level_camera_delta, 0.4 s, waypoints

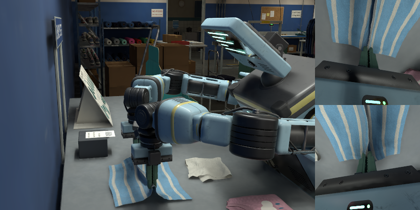R -67 462 1119, 1 100 -1, -97 1 -25, 3. L -16 462 900, 1 100 -1, 97 0 25, 2. Base. Camera 515, 0 24 97, 100 0 0

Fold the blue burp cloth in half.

R500450500501504500502 L500450500501502501498 B501501500
